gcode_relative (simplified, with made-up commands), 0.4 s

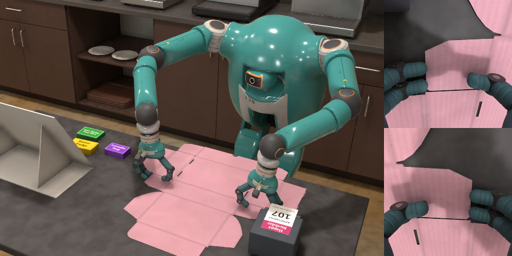R 643 -178 5, 0 11 -99, 1 -99 -11, 46, tips 0 -31 130, 12 32 132, -12 32 132. L 644 167 4, 1 -14 -99, 0 -99 14, 45, tips 0 31 129, 12 -31 131, -12 -31 131. Base. Camera 1756 503 910, -79 -39 -48, -45 89 1

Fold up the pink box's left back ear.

T1 G91 G1 X-0.4 Y11.6 Z2.3 A0.0 B0.0 C0.0 S35.2
T1 M100 (index) 0.0 -2.9 -1.2
T1 M100 (middle) 0.0 -2.8 -1.1
T2 G91 G1 X0.0 Y-5.9 Z7.7 A0.0 B0.0 C0.0 S33.7
T2 M100 (index) 0.0 1.2 -0.2
T2 M100 (middle) 0.0 0.7 1.0
